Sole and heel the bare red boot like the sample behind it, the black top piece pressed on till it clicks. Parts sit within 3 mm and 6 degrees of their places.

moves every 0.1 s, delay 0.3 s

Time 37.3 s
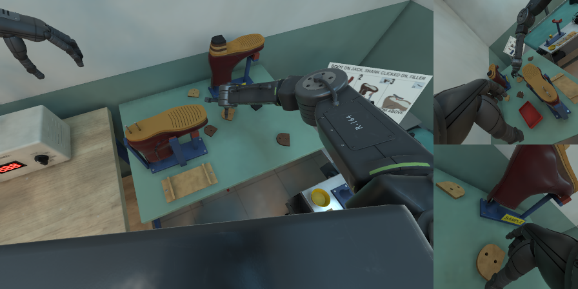C561 R507656382501600502527498596067t513491604i518587605m504555598r492534556l482533550e550572316 L409565331500600500416500445066t513500605i518421605m503421605r490421602l477421590e372526248 E495561

hold
hold
Rm500501500
R501502499t500504501i501500500
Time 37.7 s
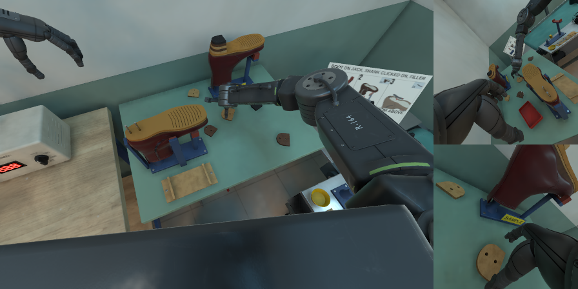C561 R507656382501600502527498596081t513490603i519586605m505588605r492534556l482533550e551572316 L409565331500600500416500445066t513500605i518421605m503421605r490421602l477421590e372526248 E495561

R502510499t500508502i500499500m500497500r500500499l500500499
R503518499500499501500t500503501i501500500m500498500l500499500
R503523498i500501499m500496500l500499500
R503522499m500498500l500500501
R503518499t500499500r500500501l500501500
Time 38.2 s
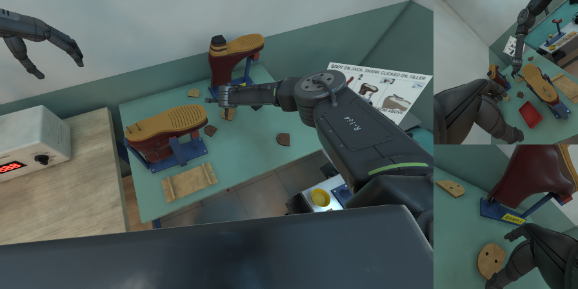C561 R508658382501600501527498596079t513495605i520583606m505588605r492534555l482533550e550573316 L409565331500600500416500445066t513500605i518421605m503421605r490421602l477421590e372526248 E495561

R502512499
hold
hold
Ri500505498
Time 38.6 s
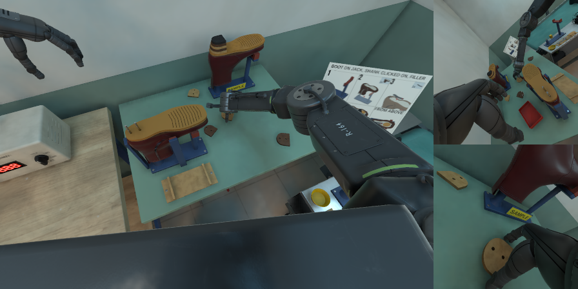C561 R508665382500600501526499597078t513493604i520582606m505586605r492534555l482533550e548578314 L409565331500600500416500445066t513500605i518421605m503421605r490421602l477421590e372526248 E495561

Ri501506498m501499500
hold
Ri501506497
R501501498t500506501i500500499m501494501
R501499498t500506500i500499499
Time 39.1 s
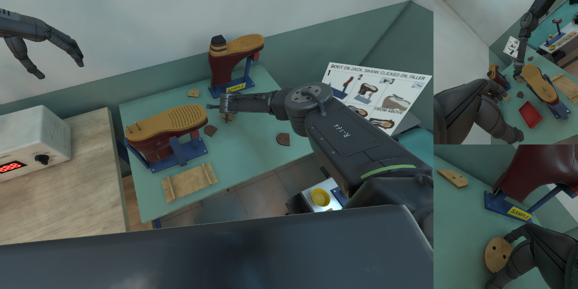C561 R508665382500600502526498597079t512493604i520583606m505586605r492534556l482533550e547579314 L409565331500600500416500445066t513500605i518421605m503421605r490421602l477421590e372526248 E495561

R501498498i500498499
Rt500505500m500495500
Rt500505500m500495500
Rt500506500i500497499m500495500
Rt500506500i500494500m500495500
